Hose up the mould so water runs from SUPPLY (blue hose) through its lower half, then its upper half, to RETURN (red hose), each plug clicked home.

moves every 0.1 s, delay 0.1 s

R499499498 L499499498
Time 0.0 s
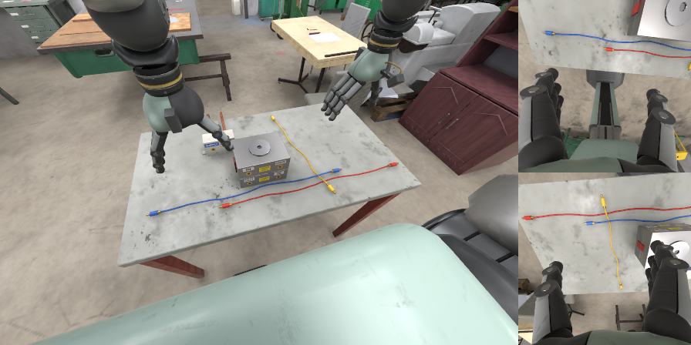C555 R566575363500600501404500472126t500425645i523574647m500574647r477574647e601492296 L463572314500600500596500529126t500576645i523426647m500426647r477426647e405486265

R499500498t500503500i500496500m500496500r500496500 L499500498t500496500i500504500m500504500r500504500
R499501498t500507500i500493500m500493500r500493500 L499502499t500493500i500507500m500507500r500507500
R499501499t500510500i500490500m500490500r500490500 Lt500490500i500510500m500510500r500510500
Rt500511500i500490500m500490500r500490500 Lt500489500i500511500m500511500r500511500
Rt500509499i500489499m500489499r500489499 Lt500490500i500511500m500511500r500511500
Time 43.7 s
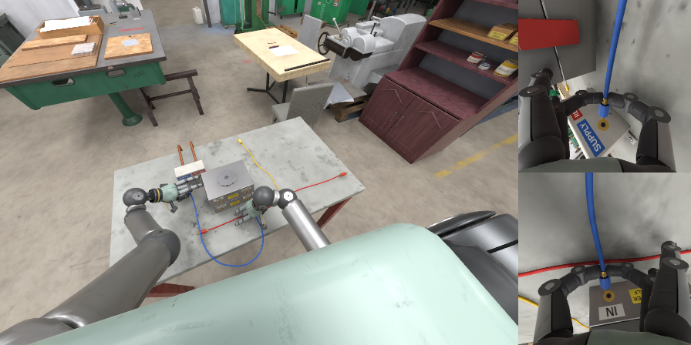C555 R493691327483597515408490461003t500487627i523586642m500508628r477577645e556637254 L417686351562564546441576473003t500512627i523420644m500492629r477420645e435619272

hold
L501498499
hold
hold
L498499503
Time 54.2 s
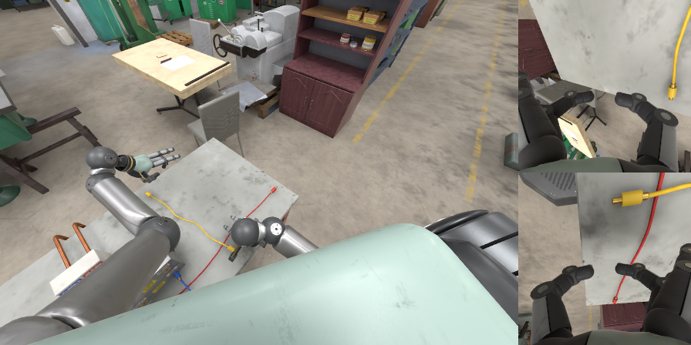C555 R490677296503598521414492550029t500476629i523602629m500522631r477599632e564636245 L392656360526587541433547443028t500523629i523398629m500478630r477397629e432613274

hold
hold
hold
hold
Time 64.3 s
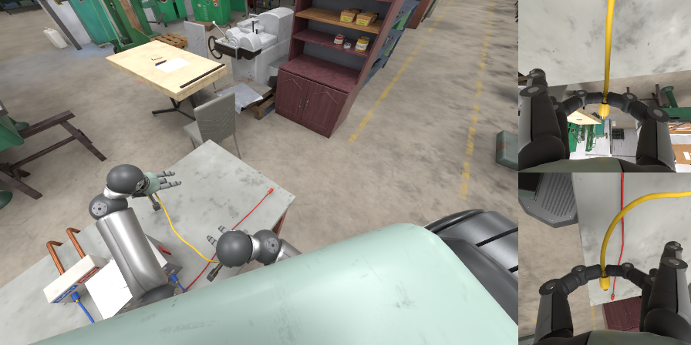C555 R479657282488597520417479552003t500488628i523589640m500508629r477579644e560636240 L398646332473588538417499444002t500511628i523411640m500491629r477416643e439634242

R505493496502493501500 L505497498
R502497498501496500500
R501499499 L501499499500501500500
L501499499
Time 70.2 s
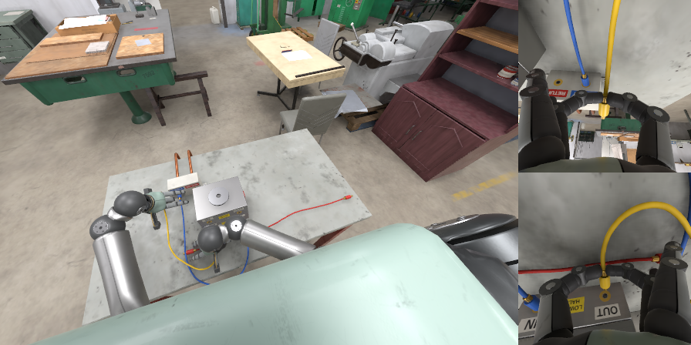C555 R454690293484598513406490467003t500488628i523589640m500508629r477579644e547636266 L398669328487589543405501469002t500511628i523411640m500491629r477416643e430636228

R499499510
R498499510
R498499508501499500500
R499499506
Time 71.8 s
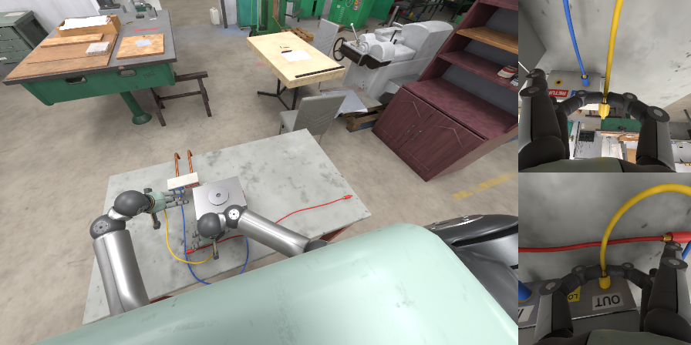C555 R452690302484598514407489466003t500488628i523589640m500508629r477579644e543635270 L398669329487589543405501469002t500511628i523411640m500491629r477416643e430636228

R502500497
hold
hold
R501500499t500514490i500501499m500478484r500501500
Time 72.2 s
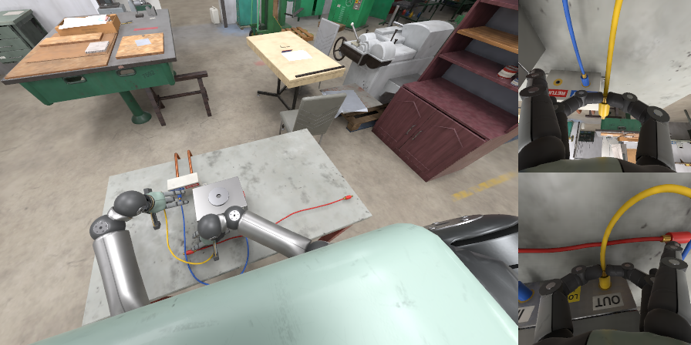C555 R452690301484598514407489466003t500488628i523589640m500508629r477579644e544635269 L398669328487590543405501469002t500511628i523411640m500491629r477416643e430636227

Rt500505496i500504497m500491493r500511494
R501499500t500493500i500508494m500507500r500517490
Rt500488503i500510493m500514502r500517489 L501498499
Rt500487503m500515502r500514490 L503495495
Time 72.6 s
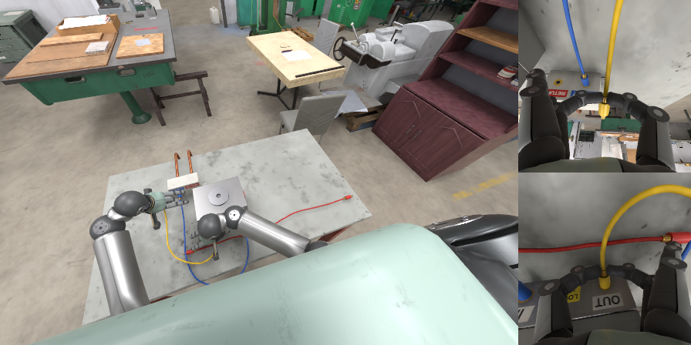C555 R452690301484598514407490466012t500484628i523593637m500513629r477593637e543635269 L398669328487590543405501469002t500511628i523411640m500491629r477416643e431636228

R501498499t500491501i500504497m500511502r500510492 L506492490
R503492497t500496500i500506495m500504501r500506495 L511496480500500501500
R506485495t500500499i500505495 L514502471500500502500
R511479495501500501500m500499500 L516507464501499502500
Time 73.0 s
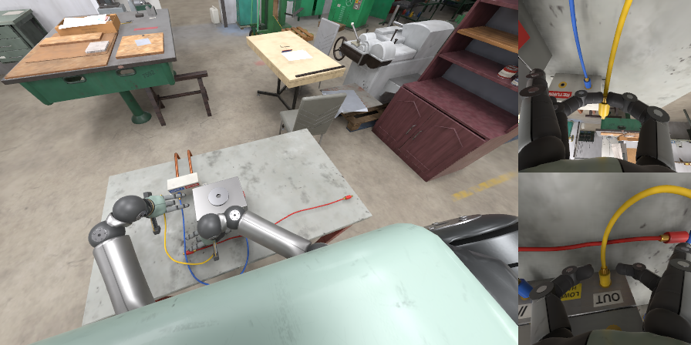C555 R453688300484598514407489466030t500476629i523599632m500523631r477602630e543635267 L401668322487589543405501469002t500511628i523411640m500491629r477416643e436637225

R519477497503501501500i500503497 L518509460502499502500
R532484502504501502500 L520509457
R544492507504501503500 L521508456500501501500
R551497509504501503500 L523505458499501501500
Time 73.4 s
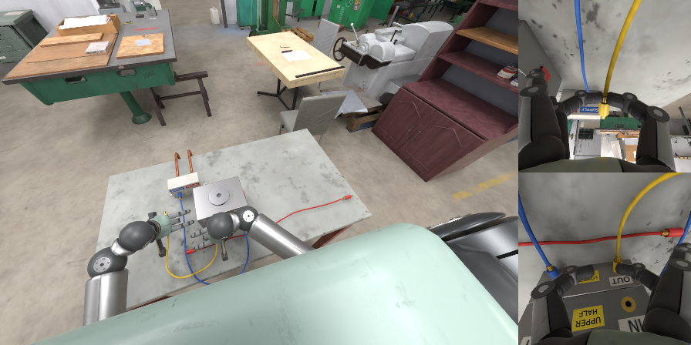C555 R463680301482597518407488466028t500476629i523600632m500522631r477603629e549637259 L409672305484588544405499468002t500511628i523411640m500491629r477416643e425634199

R552499510505501503500i500504496 L526502459497501501500
R550499509505501503500 L531499465495500499500
R550499509505501503500e560486514 L537498473492499498500
R551499509505501503500e570476528 L543497485490499497500
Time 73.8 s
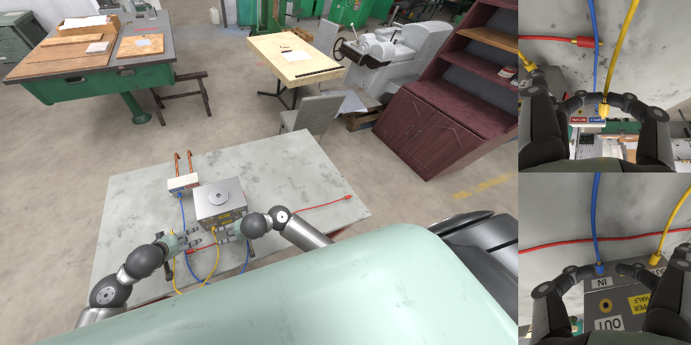C555 R488679306477594526407486467028t500476629i523600632m500522631r477603629e578634259 L422672287485592537405497469002t500511628i523411640m500491629r477416643e416624180

R551500510505501503500e576463532 L547497495489500496500
R550500510505501503500e575451531 L548495502489500495500
R548499508505501503500 L545493505490500495500
R544498508505501503500 L540494505491500496500
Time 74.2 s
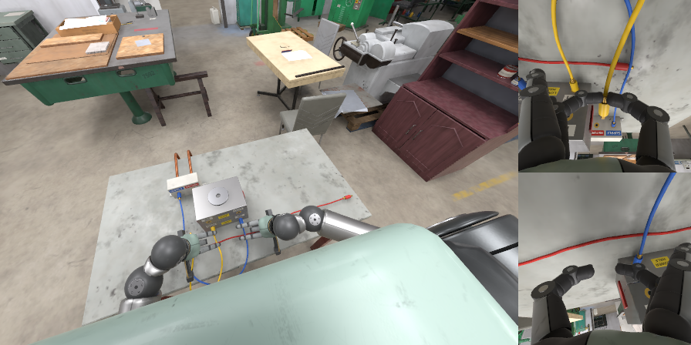C555 R506679310474591533407485467028t500476629i523600632m500522631r477603629e602621269 L439671286490597524405498469002t500511628i523411640m500491629r477416643e435631185

R539498507505501502500 L534495505492500496500
R533499505504501502500 L526499508493500496500
R527500504504501502500 L518504511495500497500
R518500503 L508507510
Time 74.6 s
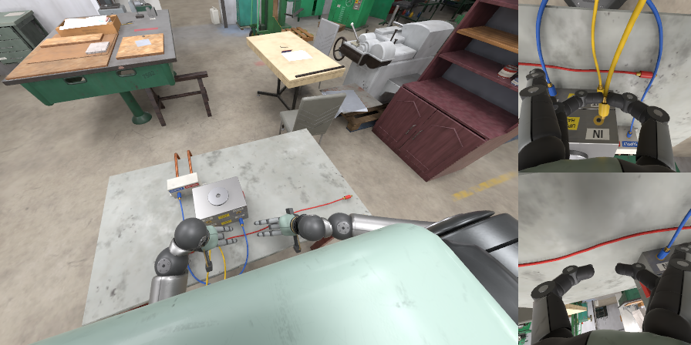C555 R522679313471587539407484467028t500476629i523600632m500522631r477603629e621601273 L454670290496599512405500469002t500511628i523411640m500491629r477416643e447634197

R511501501502500501500 L502506507499499499500
R504501500502500500500 L498504503
hold
hold
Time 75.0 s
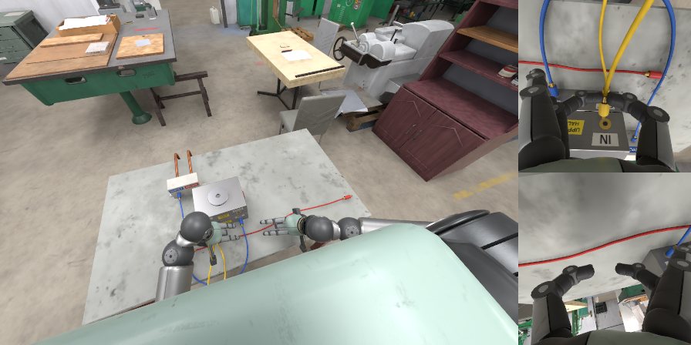C555 R526679314470586541407484467028t500476629i523600632m500522631r477603629e625596271 L455672292497599511405500468002t500511628i523411640m500491629r477416643e449635201

hold
R500500499
hold
hold
hold
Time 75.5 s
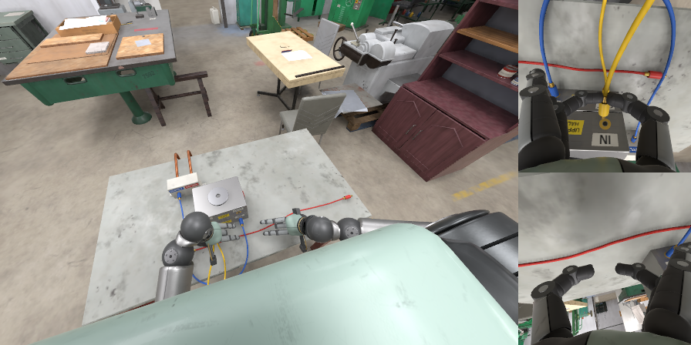C555 R527679314470586541407484467028t500476629i523600632m500522631r477603629e625596271 L455672292497599511405500468002t500511628i523411640m500491629r477416643e448635201

hold
hold
R498499498 L498500498
R497499498 L497500497
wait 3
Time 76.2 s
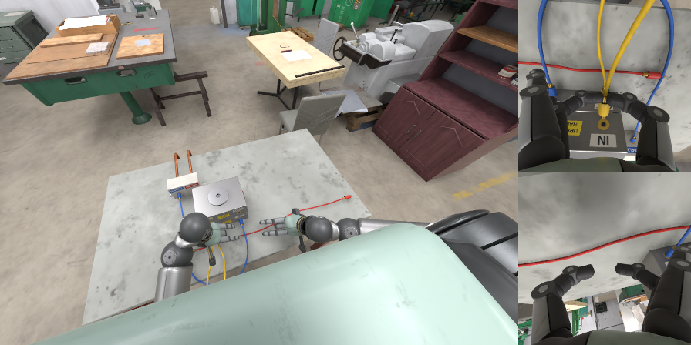C555 R526679314470586541407484467028t500476629i523600632m500522631r477603629e625596271 L454672292497599511405500468002t500511628i523411640m500491629r477416643e449635201

L499499500
L498500503
L496500506
L495500507
L495499507
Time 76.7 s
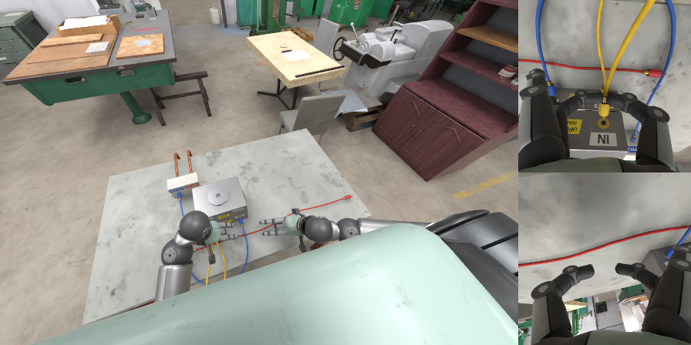C555 R526679314470586541407484467028t500476629i523600632m500522631r477603629e625596271 L453673294497599511405500468002t500511628i523411640m500491629r477416643e449636203

L496499506
L497499505
L498499504
L497499505
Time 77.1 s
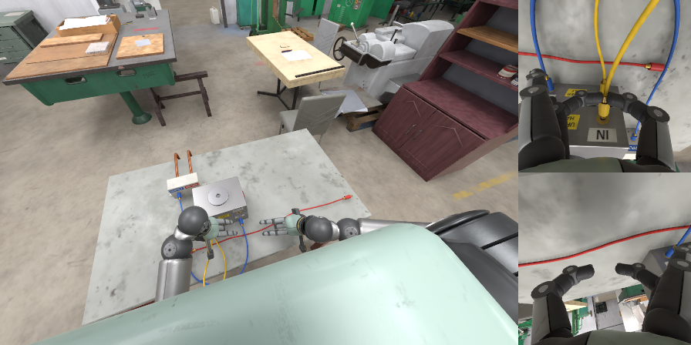C555 R526679314470586541407484467028t500476629i523600632m500522631r477603629e625596271 L452672297497599511405500468002t500511628i523411640m500491629r477416643e449636206

L497499507
L496498509
L495497511
R499499500 L496497513
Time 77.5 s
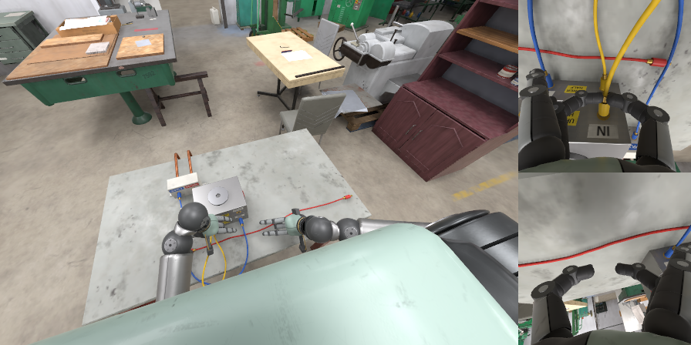C555 R526679314470586542407484467028t500476629i523600632m500522631r477603629e624596272 L451672300496599510405500469002t500511627i523411640m500491629r477416643e450636210

L496497513
hold
L497499506
L498500502501500500500
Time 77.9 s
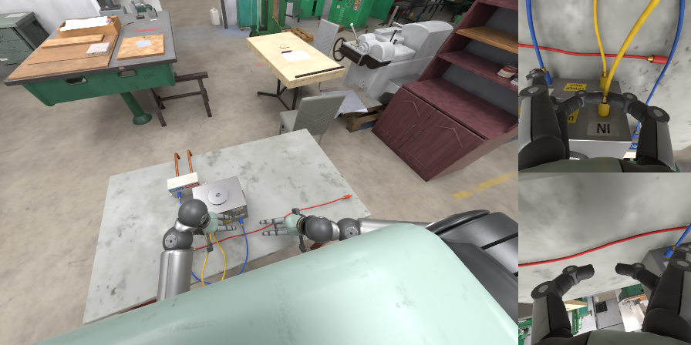C554 R526679314470586542407484467028t500476629i523600632m500522631r477603629e624596273 L451672302496599510405500468002t500511628i523411640m500491629r477416643e449637212

L499500499
L499500496
hold
hold
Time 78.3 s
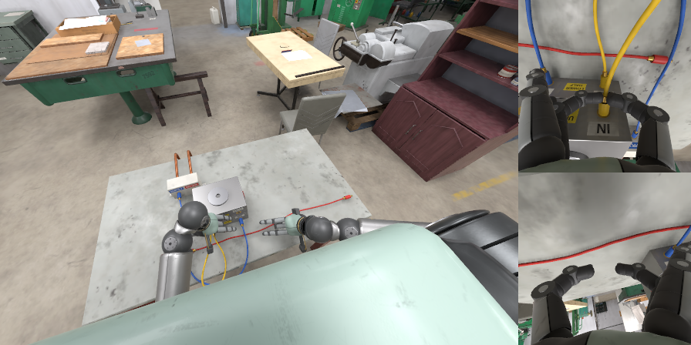C555 R526679314470586541407484467028t500476629i523600632m500522631r477603629e625596271 L451672300496599511405500468002t500511627i523411640m500491629r477416643e449636209

L500500497
hold
Lt500484489r500501500
R499499498500501500500 L499500498t500490493i500497498m500518487r500496497
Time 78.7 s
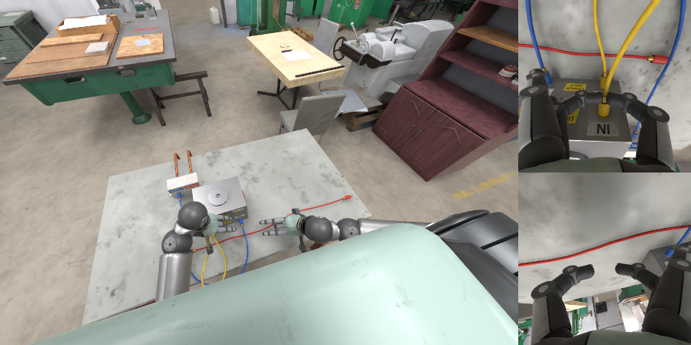C555 R526679314470586541407484467028t500476629i523600632m500522631r477603629e625596271 L451672300496599511405500468002t500511627i523411640m500491629r477416643e449636208

R500498498500503500500 Lt500503500i500491493m500501497r500489493
R499498499499504499500 L499500498t500511501i500491493m500488501r500483489
R499499500499504499500 Lt500513502m500486502
R498499500499505499500 Lt500513502i500492493m500485502r500490492
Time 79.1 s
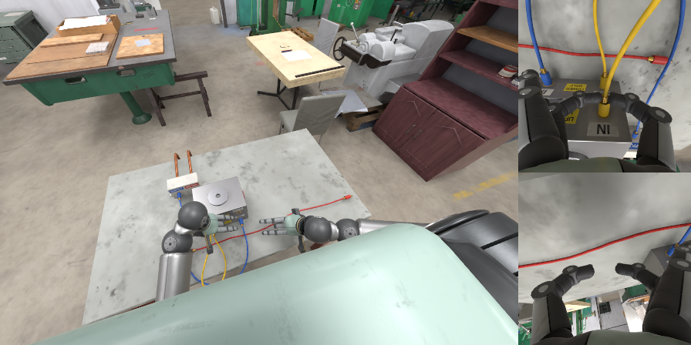C555 R526679314473587542406484471028t500476629i523600632m500522631r477603629e624597271 L451672300496599511405500468012t500516628i523404635m500487629r477405635e449636209

R498499499499506499500 L499498499t500507501m500493501
R498499500498507499500 L500491497t500502500m500498500
R498499500498508499500 L502485493500499500500m500501500
R498499500499507499500 L505485486500496500500
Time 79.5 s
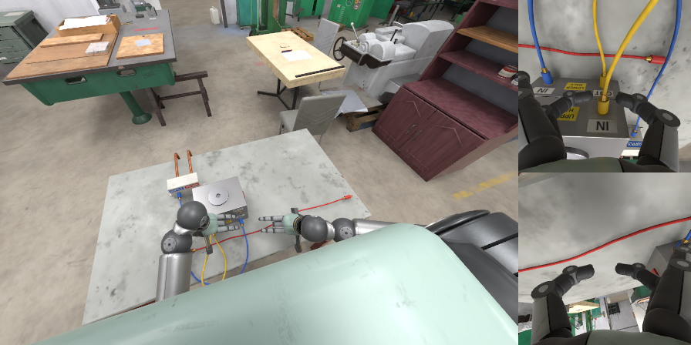C555 R526679314479588542403485482028t500476629i523600632m500522631r477603629e622601270 L451669299496599511405500468030t500524629i523398629m500477631r477398630e451636208

R498500500499506499500 L509489479500492500500m500501500
R498500500499506499500 L512500475499489500500
R498500500499505499500 L513510474499486500500
R499500501499504499500 L511511480500487500500
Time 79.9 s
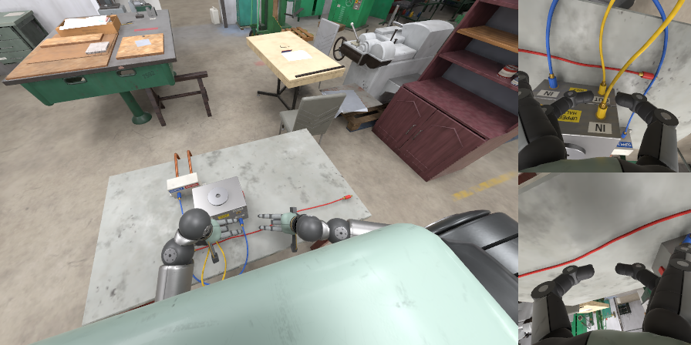C555 R525679315483589542402486490028t500476629i523600632m500522631r477603629e619604269 L456668291494599509410499456029t500524629i523398629m500478631r477398630e449635203

R499500501499503499500 L509508486500490499500
L507504492499493499500
R500500499500501500500 L505501496499495499500
hold
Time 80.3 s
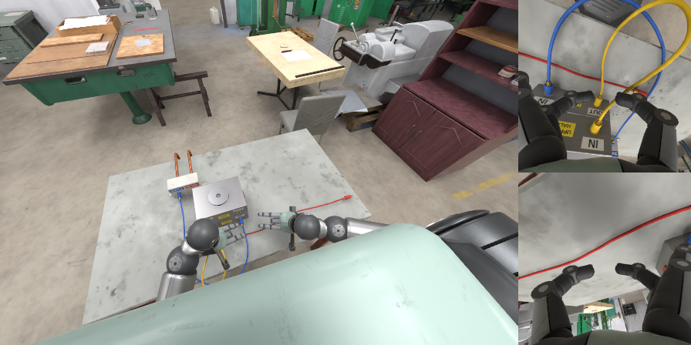C555 R525679315485590542401486494028t500476629i523600632m500522631r477603629e618606268 L460671286493599508417499444029t500524629i523398629m500478631r477398630e443635198

hold
hold
hold
B495495497
B486487491
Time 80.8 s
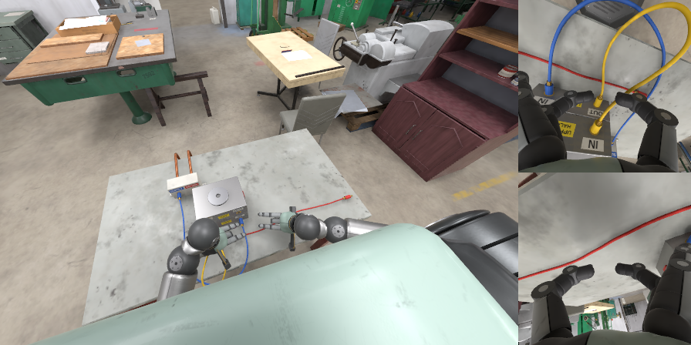C555 R525680315485589542401486494028t500476629i523600632m500522631r477603629e618606268 L460671286494600507418499443029t500524629i523398629m500478631r477398630e444635198

R501499498500500500500 B476477484
B467470478
R505499496 B460463474
B456460472
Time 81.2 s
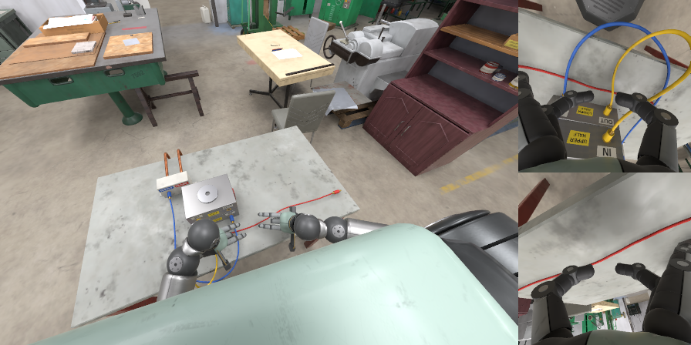C555 R526679314486590542401487494028t500476629i523600632m500522631r477603629e620606267 L461671285494600507418500443029t500524629i523398629m500478631r477398630e445635196

B455459471
B456460470
B459463473
B465468476
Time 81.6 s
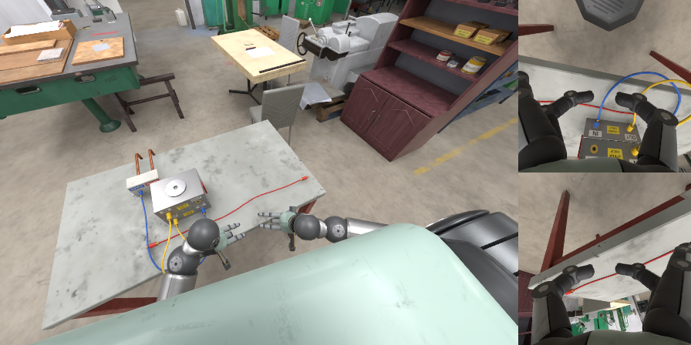C555 R525679315485590542401486494028t500476629i523600632m500522631r477603629e617606268 L459671285494600507418499443029t500524629i523398629m500478631r477398630e443635198

B472474481
B480481486
L497500501500500500500 B490490494
hold
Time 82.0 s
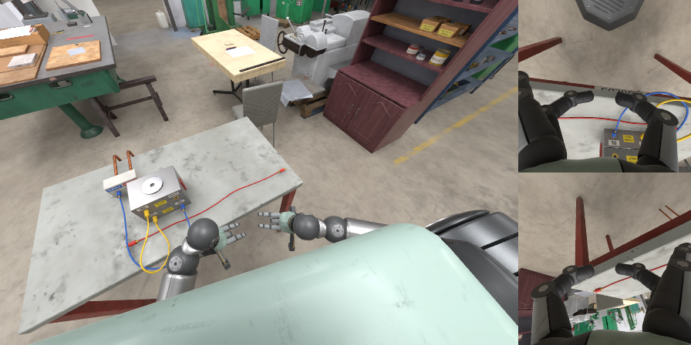C555 R524679316485589542401486494028t500476629i523600632m500522631r477603629e616607269 L459671286493599508418499443029t500524629i523398629m500478631r477398630e442635199

L496501502
hold
hold
hold
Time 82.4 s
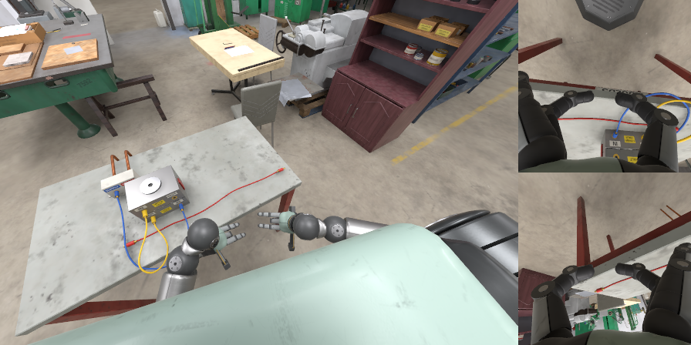C555 R525679315486590542401487494028t500476629i523600632m500522631r477603629e618607268 L460671285494600507418499443029t500524629i523398629m500478631r477398630e444635198

hold
hold
hold
R498498500 L498499500
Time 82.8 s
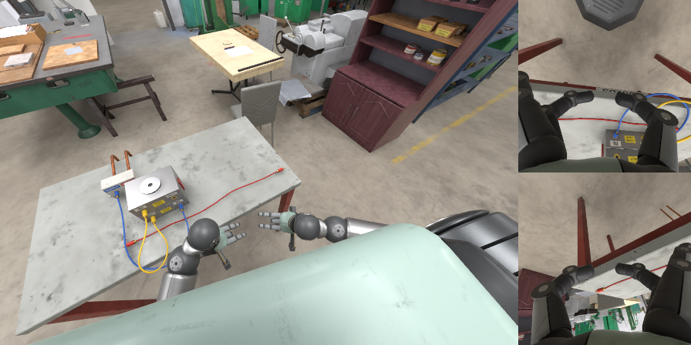C555 R525679315485590542401486494028t500476629i523600632m500522631r477603629e617607268 L459671286493599508418499443029t500524629i523398629m500478631r477398630e443635199

R498494500499502500500 L498494501500497500500
R498489502499504500500 L497491504500494500500
R498487508499506499500 L494496513500491499500
R498488515499508499500 L490504521499488499500
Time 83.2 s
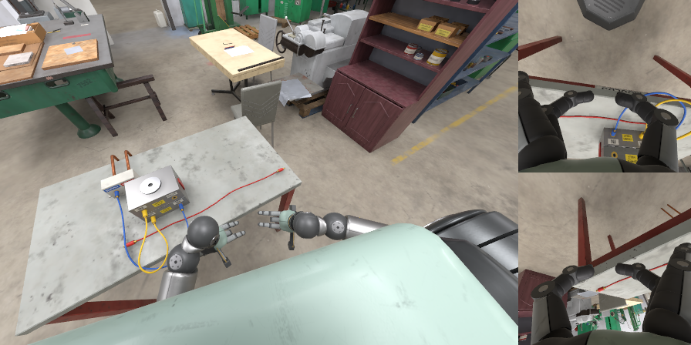C555 R525677316486590541401486497028t500476629i523600632m500522631r477603629e616609265 L459669287493600507421499439029t500524629i523398629m500478631r477398630e444635200

R500494520498510498500 L489510525499486499500
R500497525497512498500 L489512525500485499500
R499499529496513498500 L490511523500485499500
R497500534497514498500 L491509521500484499500
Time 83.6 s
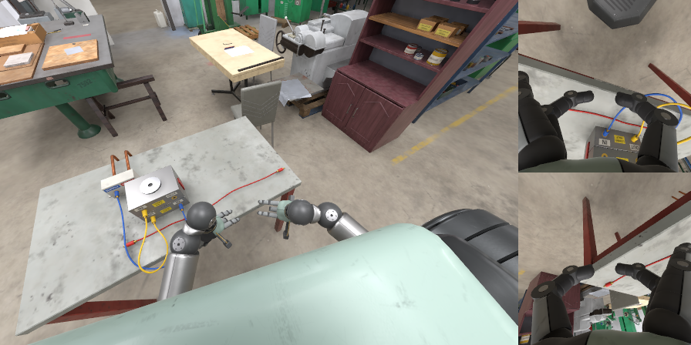C555 R525675324494592539401488512028t500476629i523600632m500522631r477603629e593627244 L455672297493600504435499424029t500524629i523398629m500478631r477398630e445637210

R497500539497515499500 L492507521500482499500
R499501541496514499500 L494505520500482499500
R498501540496514499500 L495503519500483499500
R498500540497514500500 L494502519501482499500
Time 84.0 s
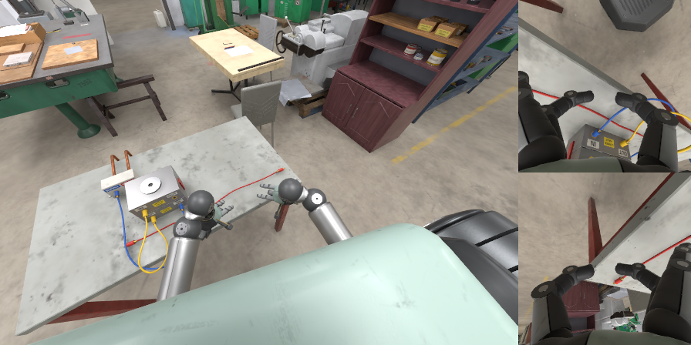C555 R525676340503594534406491533028t500476629i523600632m500522631r477603629e571636250 L452676306494600502456499410029t500524629i523398629m500478631r477398630e444637219

R498501538497514500500 L492503521501482498500
R498501536496514500500 L491504525500483498500
R498501535496515500500 L490504531500483499500
R499502534497515501500 L489505535501482499500
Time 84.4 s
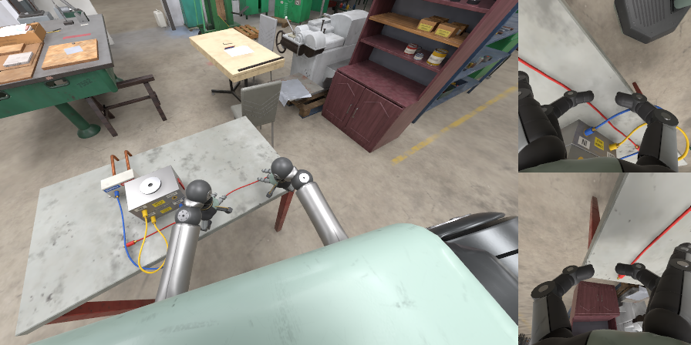C555 R524677357510596526416494554028t500476629i523600632m500522631r477603629e560636267 L449678317496600500482499402029t500524629i523398629m500478631r477398630e443637229

R498502534497514501500 L490503532501482499500
R498501532497514501500 L492501524501483499500
R499501531497514501500 L494500518501482498500
R499502529497514501500 L495500515501482498500
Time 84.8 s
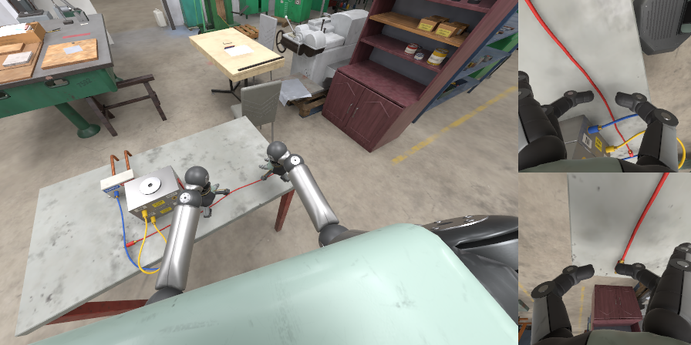C555 R523678372514597518430497571028t500476629i523600632m500522631r477603629e554632282 L445680330497600499509499400029t500524629i523398629m500478631r477398630e441634241

R499505526497513502500 L496502513501483499500
R499509523498511502500 L496505510501485499500
R500512517498508501500 L497509508501487499500
R500514510499506501500 L498512505501489499500
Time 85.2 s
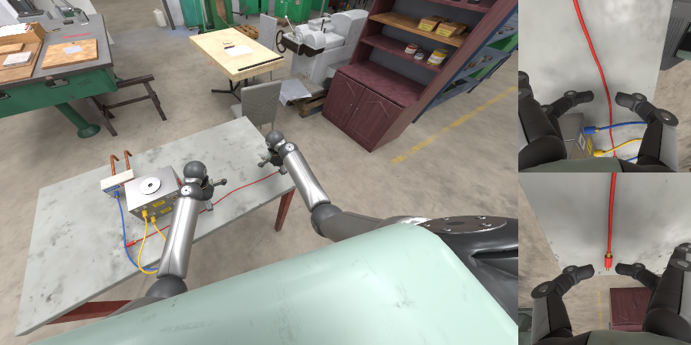C555 R523681383514598510445499584028t500476629i523600632m500522631r477603629e550626295 L443681336499600499534500406029t500524629i523398629m500478631r477398630e441633246

R500513504500504501500 L499512502501493500500
R500509501 L500510500500496500500
R500505499500501500500 L500506499500498500500
L500502499
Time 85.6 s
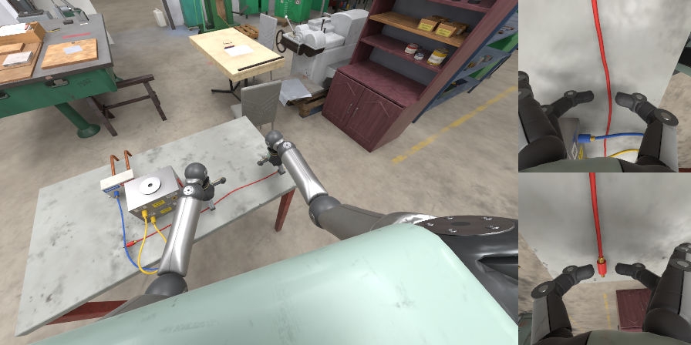C555 R523687387514599508451500587028t500476629i523600632m500522631r477603629e549623299 L442687338500600500545500411029t500524629i523398629m500478631r477398630e441632247

L499500499
hold
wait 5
L501499499
L501499500
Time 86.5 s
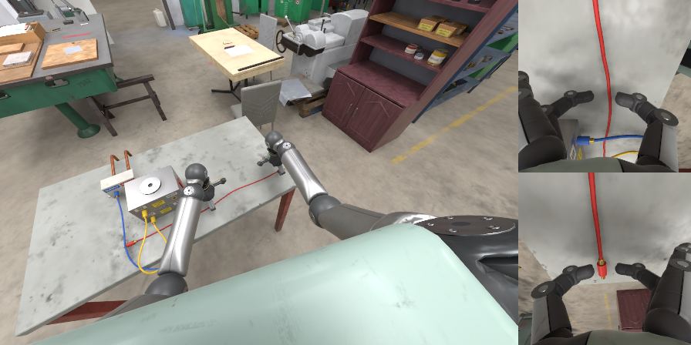C555 R523687387514599507451500587028t500476629i523600632m500522631r477603629e549623299 L442687338500600500546500411029t500524629i523398629m500478631r477398630e441632247

hold
hold
R500500499i500503497
R502504499m500499500
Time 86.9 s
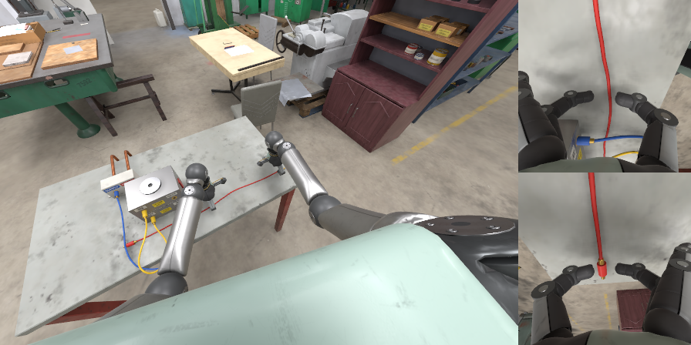C555 R523688387514599507451500587028t500476629i523600632m500522631r477603629e549623299 L443687338500600500546500411029t500524629i523398629m500478631r477398630e441632248

R504509500t500503499i500502499m500494498r500498502
R504513500t500501500i500503497m500499500r500500499
R502514500501501500500t500504500m500496500r500500499
R501511499t500503499i500500499m500495498r500499501
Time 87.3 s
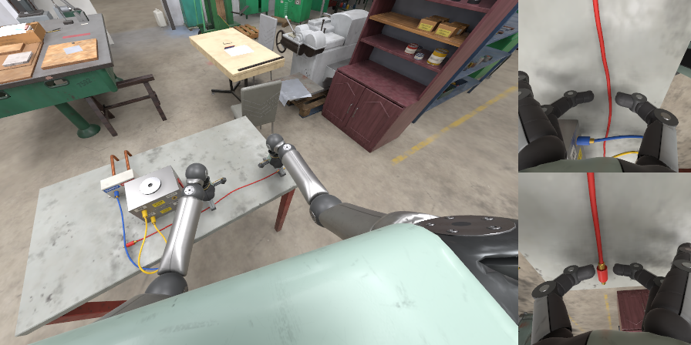C555 R524693387514599508452500588024t500478629i523601630m500519630r477601630e549623300 L442687338500600500546500411029t500524629i523398629m500478631r477398630e441632248

R500506498t500509496i500495504m500486493r500497503
Rt500501500i500501499m500499500r500501500
R500500498t500502499i500500501m500497500r500499500
Rt500498502m500506504r500502498
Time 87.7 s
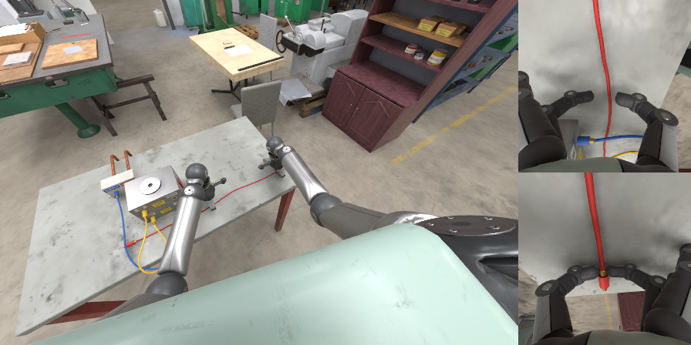C555 R524695387514599508452499588012t500483627i523602629m500512627r477601630e550623300 L443687338500600500546500411029t500524629i523398629m500478631r477398630e441632248

Rt500499501i500500501m500501502
Rt500503501m500497502
Rt500505501m500496501
R500500499m500496501
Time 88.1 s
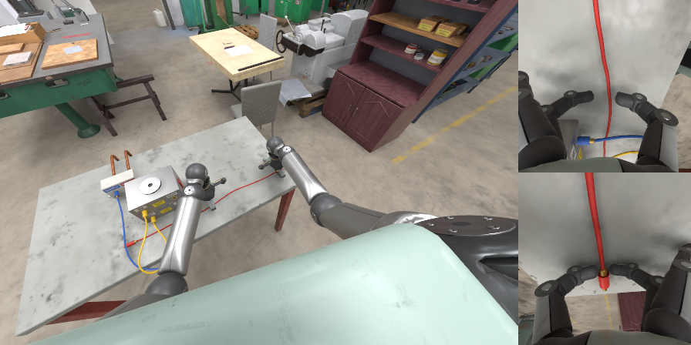C555 R525695387514599508452499588012t500483628i523602629m500513630r477602629e550623300 L443687338500600500546500411029t500524629i523398629m500478631r477398630e441632248

Rt500504500m500495500
Rt500501499m500496498
Rt500508495i500498502m500485491r500496504
Rt500514490i500495504m500477482r500494505
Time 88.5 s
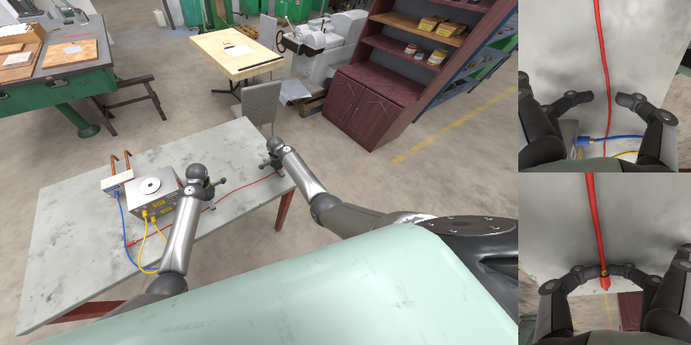C555 R524695387514599508452499588007t500486628i523602630m500510630r477602629e550623300 L443687338500600500546500411029t500524629i523398629m500478631r477398630e441632248

Rt500517489i500492507m500474480
Rr500494505
R500499498i500494505r500494505
R501496498i500493506r500493505
